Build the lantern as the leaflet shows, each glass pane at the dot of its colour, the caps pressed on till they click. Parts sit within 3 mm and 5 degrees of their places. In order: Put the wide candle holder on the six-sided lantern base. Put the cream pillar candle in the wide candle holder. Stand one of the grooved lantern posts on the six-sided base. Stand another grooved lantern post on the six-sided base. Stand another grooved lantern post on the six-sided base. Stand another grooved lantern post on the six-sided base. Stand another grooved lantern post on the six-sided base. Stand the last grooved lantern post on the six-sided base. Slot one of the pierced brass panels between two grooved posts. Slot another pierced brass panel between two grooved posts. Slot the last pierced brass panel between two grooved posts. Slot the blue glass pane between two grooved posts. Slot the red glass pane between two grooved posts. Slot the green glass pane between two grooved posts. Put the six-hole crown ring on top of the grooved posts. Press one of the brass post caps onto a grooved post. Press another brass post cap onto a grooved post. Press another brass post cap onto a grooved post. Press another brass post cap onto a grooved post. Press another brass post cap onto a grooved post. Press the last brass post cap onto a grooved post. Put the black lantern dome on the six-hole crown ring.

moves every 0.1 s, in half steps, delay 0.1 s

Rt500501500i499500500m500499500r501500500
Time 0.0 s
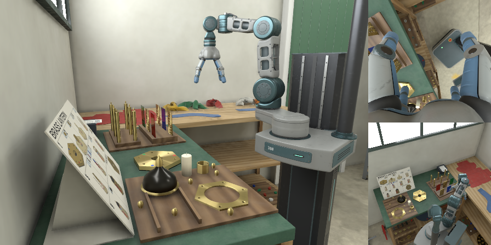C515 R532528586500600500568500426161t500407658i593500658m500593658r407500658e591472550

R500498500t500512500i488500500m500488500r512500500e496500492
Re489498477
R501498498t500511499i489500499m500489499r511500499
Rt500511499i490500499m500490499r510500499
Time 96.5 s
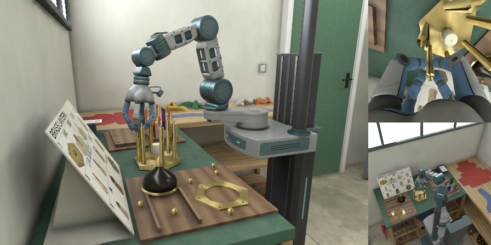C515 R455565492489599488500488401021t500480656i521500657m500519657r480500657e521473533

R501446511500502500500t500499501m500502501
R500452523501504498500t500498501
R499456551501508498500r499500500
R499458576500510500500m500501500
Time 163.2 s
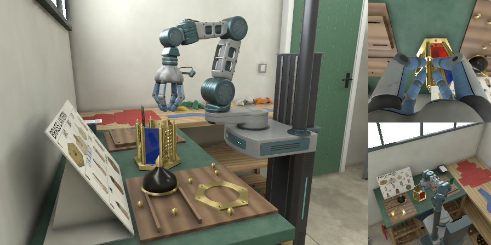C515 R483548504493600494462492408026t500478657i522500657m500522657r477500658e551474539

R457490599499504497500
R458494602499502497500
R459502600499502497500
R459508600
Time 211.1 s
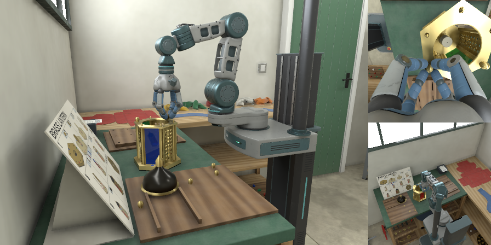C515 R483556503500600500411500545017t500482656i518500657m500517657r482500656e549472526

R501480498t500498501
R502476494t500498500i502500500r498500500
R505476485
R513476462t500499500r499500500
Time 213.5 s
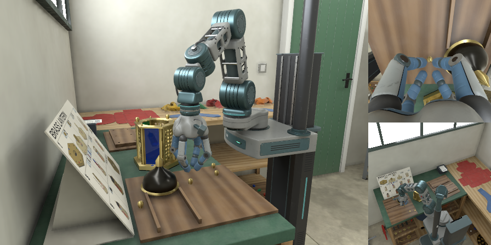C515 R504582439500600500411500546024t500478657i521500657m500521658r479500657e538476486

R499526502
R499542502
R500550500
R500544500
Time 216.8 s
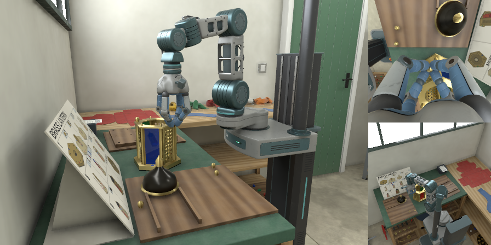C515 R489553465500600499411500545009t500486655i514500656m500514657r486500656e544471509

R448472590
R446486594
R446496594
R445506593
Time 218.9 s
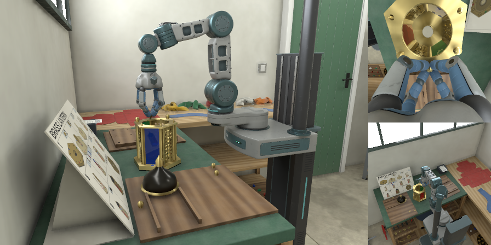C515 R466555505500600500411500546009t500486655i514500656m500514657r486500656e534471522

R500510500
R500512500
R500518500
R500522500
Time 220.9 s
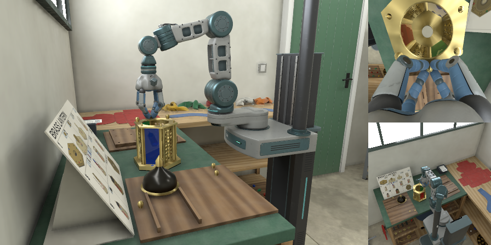C515 R466556505499600500411499546013t500484656i516500657m500516657r484500657e533471522

hold
R500496500i501500500m500501500
R500486500t500499501i502500500m500503500r498500500
R503478499t500497501i503500500m500503500r497500500
R508476496i503500501r497500501
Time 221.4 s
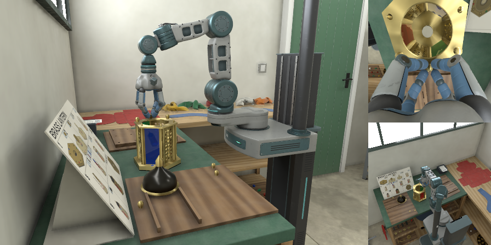C515 R466554505499600500411499546018t500482656i518500656m500519657r482500656e534471523

R517474487t500497501m500502501
R535472472i502500501
R554474455
R572482440r499500500
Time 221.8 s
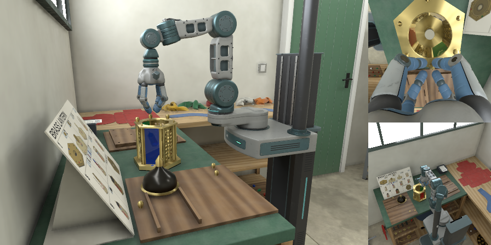C515 R471549501499600500411499546023t500479657i521500657m500521658r479500657e541471522

R579494432
R582506429
R579516430
R579526432
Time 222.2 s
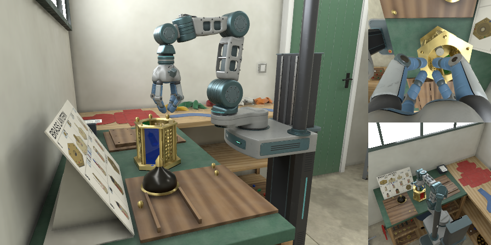C515 R488548487499600500411499546024t500479657i521500657m500521658r478500657e552472520

R576536433
R573546436
R570554439
R568560443
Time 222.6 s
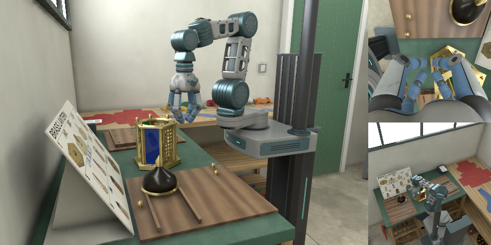C515 R502555474499600500411499546024t500479657i521500657m500521658r478500657e557472518

R568564445
R565568446
R562568449
R554566453
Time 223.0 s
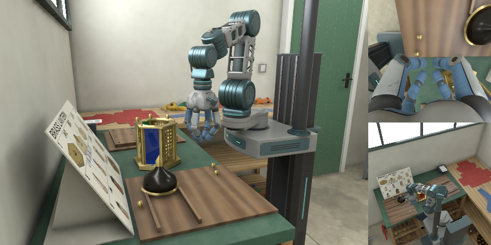C515 R518571461499600501411499546024t500479657i521500657m500521658r478500657e557472509

R544556464
R529542478
R515524488
R504510495
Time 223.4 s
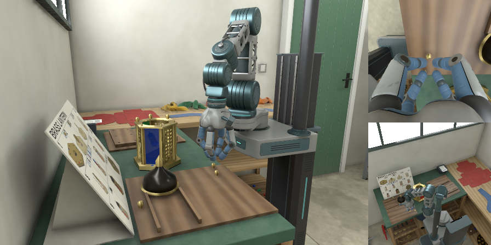C515 R526582454499600500411499546024t500479657i521500657m500521658r478500657e556471501

hold
hold
R499500502
R499504502
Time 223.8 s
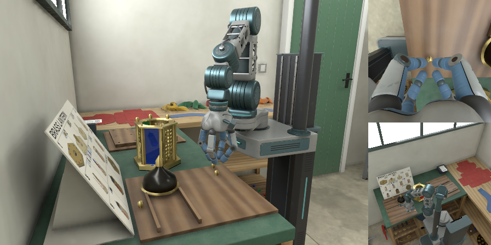C515 R526582454499600500411500546024t500479657i521500657m500521658r478500657e556471501

R499516502501498498500
R499530502
R498546499
R500550500
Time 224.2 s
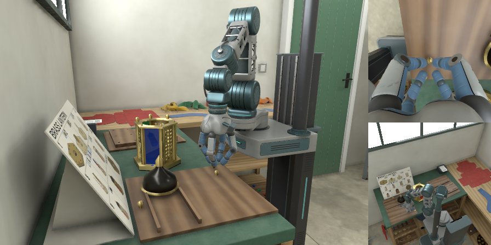C515 R526586454500600500411500545024t500479657i521500657m500521658r478500657e554471499

R500540500
R499524502
R499510502
hold
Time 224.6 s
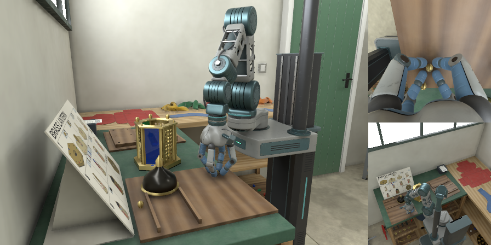C515 R526594454500600500411500545024t500479657i521500657m500521658r478500657e550473492

hold
Rt500504500i495500500m500495500r505500500
hold
Rt500504500i495500500m500494500
R503502499t500504500i495500500m500495499r505500500
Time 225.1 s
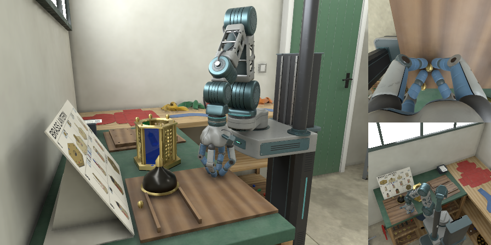C515 R526594454500600500411500545018t500482657i518500658m500519658r481500657e550472492

Rt500501500i497500499m500496498r503500499
Rt500507496i488500494m500486493r512500494
Rt500512493i480500488m500479488r520500488
Rt500514492i478500486m500478487r522500487
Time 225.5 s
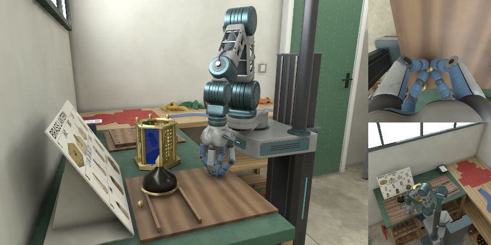C515 R526595454500600500411500545012t500484657i515500657m500515657r485500657e550473492

Ri478500486
Rr521500487
Ri479500487
hold
hold
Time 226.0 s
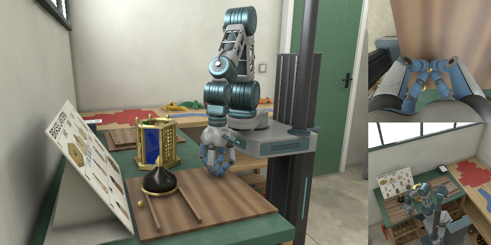C515 R526595454500600500411500545009t500486656i514500656m500514657r486500656e550473491

R500488500
R497472501
R488446504
R477426507
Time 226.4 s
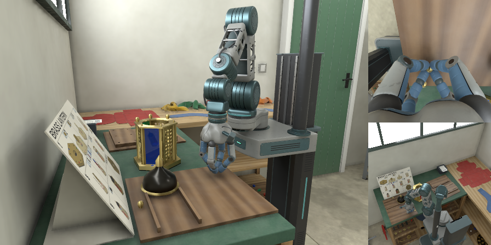C515 R526591454500600500411500545009t500486656i514500656m500514657r486500656e551472494

R460416512
R444416516
R429420522
R424426524
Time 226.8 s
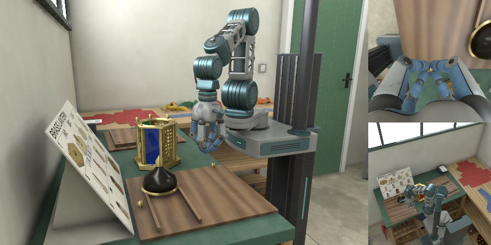C515 R514571457500600499411500545009t500486656i514500656m500514657r486500656e554471507

R419430527
R416432528
R414436529
R412442529
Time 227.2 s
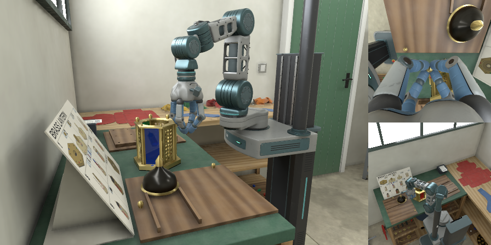C515 R499558463500600500411500545009t500486656i514500656m500514657r486500656e551471509

R407454531
R402468534500498500500
R397486534
R399498535
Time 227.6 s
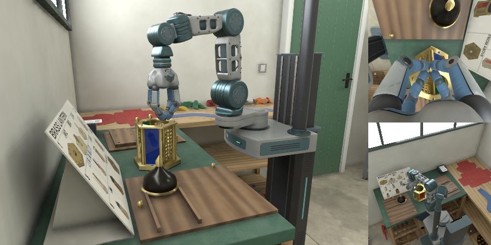C515 R477549470501600500410501544009t500486656i514500656m500514657r486500656e536472508

R414508529
R433512523
R461514514499502502500
R483514507
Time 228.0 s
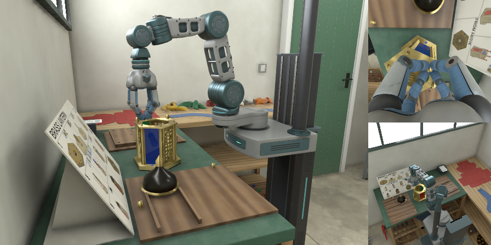C515 R463551475501600500410501544009t500486656i514500656m500514657r486500656e527474508

R496508501
Rt500511494r522499486
hold
hold
R501502498
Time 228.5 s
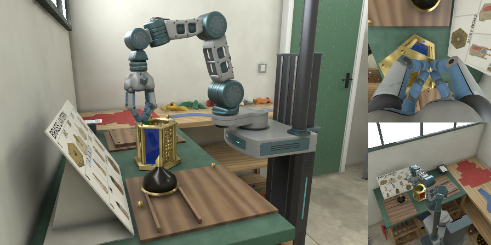C515 R462552475500600500411500545009t500486656i514500656m500514657r486500656e525474507

R501504498501500503500
R501506498
R501508498
R500510500
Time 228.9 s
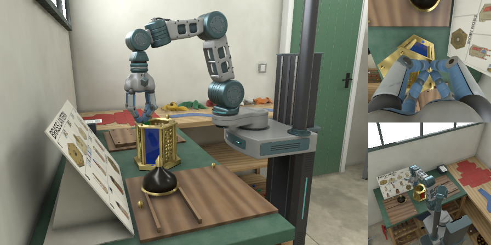C515 R462554475499600500411499545009t500486656i514500656m500514657r486500656e525474507

R500512500
R502512501
R502512501
R500512500
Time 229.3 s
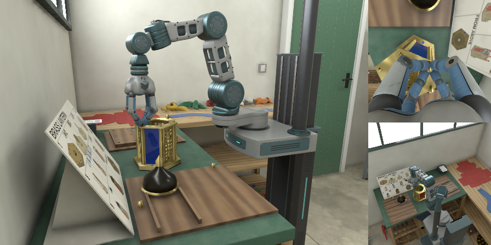C515 R462556475499600500411499545009t500486656i514500656m500514656r486500656e525474507

R500514500
R500518500
R500522500
Rt500512493m500478486r521500487
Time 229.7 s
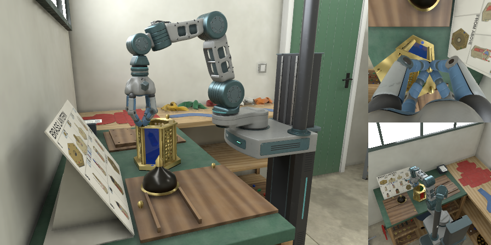C515 R462556475498600500411499545009t500486655i514500656m500514656r486500656e525474507

R498500499
hold
hold
R502502501
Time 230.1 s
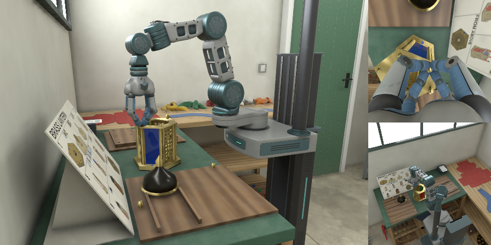C515 R462556475499600500411499545009t500486655i513500656m500514656r486500656e525474507

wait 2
Rt500507497i488500494m500488494r512500494
Rt500501500i499500500m500499500r501500500
Rt500498500i502500500m500502500r498500500
Rt500497500i503500500m500502500r498500500
Rr499500499
hold
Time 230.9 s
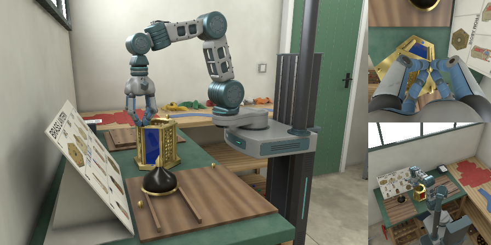C515 R462556475499600500411499545014t500484656i516500657m500516657r483500657e525474507

R502496501m500501499r499500499
R502484501t500501500
R501472496500498500500t500493500i508500500m500509500r492500500
R499464489500494500500t500492501i509500500m500510501r491500501
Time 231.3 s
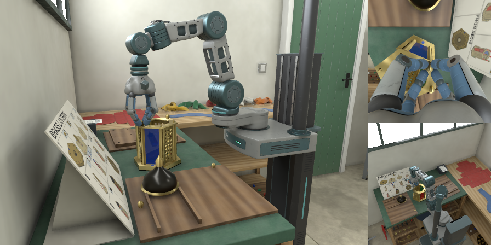C515 R462554475499600500411499545016t500483656i517500657m500517656r482500656e525474507

R500460475499486502500t500492501i508500500
R502452456499476502500t500496501i505500501r496500501
R504452440501468503500r498500501
R505466432501464504500t500499501
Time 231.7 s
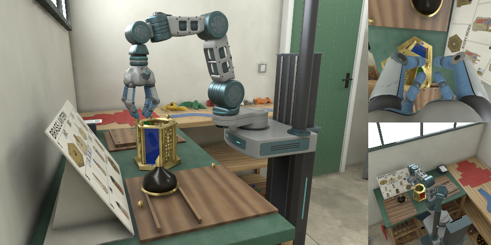C515 R462545468498600500406498533034t500474657i526500657m500527657r474500657e525475504

R506484428501462504500
R505498430501460504500t500499500
R505508432501460504500
R503514436500462506500
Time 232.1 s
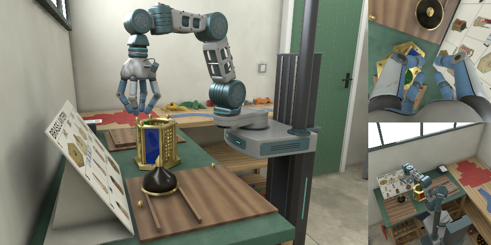C515 R463542453495600500400495505035t500473657i527500657m500527657r473500657e523477496

R505518438500462506500
R505520438500462506500
R504522440500462506500
R503524442502462507500
